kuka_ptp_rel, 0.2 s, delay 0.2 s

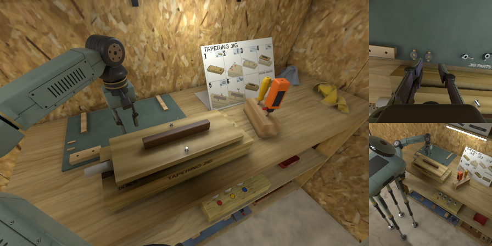R joints -49 106 74 101 70 101 117, 699 -34 103, 0 -1 -100, 13 -99 0, 37. Torso joints 618. Base. Camera 233 -35 476, 68 -32 -66, -42 -91 0

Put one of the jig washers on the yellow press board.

PTP_REL {A1 -0.09, A2 -0.54, A3 0.46, A4 0.21, A5 0.39, A6 -0.40, A7 0.42}
